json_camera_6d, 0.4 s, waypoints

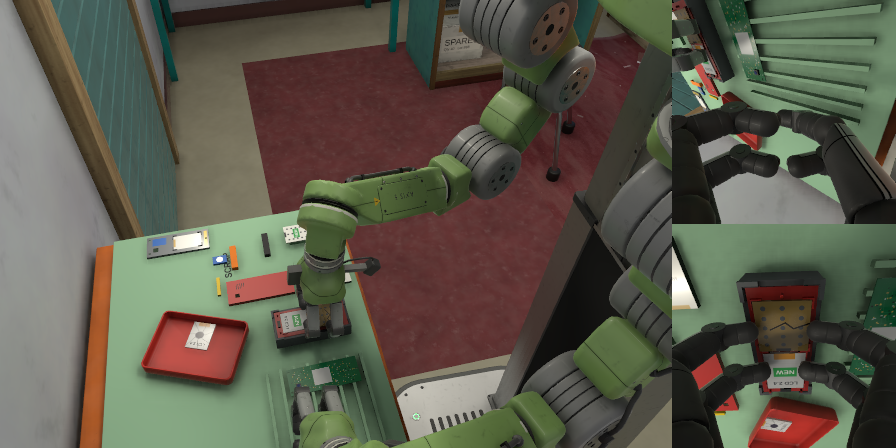R -33 156 951, -10 70 71, 21 71 -67, 35, tips 19 -26 131, 18 25 130, -18 19 129, -18 -19 129. L -40 280 769, -29 11 95, -1 99 -12, 0, tips 0 0 147, 18 -11 108, -18 -11 109, -18 11 109. Base. Camera 1664, -2 -68 -73
{"right": {"position": [-0.033, 0.156, 0.951], "rotation": [0.972, -0.084, 0.219, 0.212, 0.714, -0.668], "gripper": 0.035, "thumb": [0.019, -0.026, 0.131], "index": [0.018, 0.025, 0.130], "middle": [-0.018, 0.019, 0.129], "ring": [-0.018, -0.019, 0.129]}, "left": {"position": [-0.040, 0.280, 0.769], "rotation": [0.958, 0.040, 0.284, -0.006, 0.993, -0.118], "gripper": 0.000, "thumb": [0.000, 0.000, 0.147], "index": [0.018, -0.011, 0.108], "middle": [-0.018, -0.011, 0.109], "ring": [-0.018, 0.011, 0.109]}, "base": [0.000, 0.000, 0.000]}

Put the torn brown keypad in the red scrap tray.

{"right": {"position": [-0.034, 0.149, 0.943], "rotation": [0.972, -0.084, 0.218, 0.212, 0.714, -0.668], "gripper": 0.021, "thumb": [0.019, -0.022, 0.129], "index": [0.018, 0.019, 0.128], "middle": [-0.018, 0.019, 0.129], "ring": [-0.018, -0.019, 0.129]}, "left": {"position": [-0.040, 0.281, 0.769], "rotation": [0.958, 0.040, 0.284, -0.007, 0.993, -0.119], "gripper": 0.001, "thumb": [0.001, 0.001, 0.147], "index": [0.018, -0.011, 0.108], "middle": [-0.018, -0.011, 0.109], "ring": [-0.018, 0.011, 0.108]}, "base": [0.000, 0.000, 0.000]}
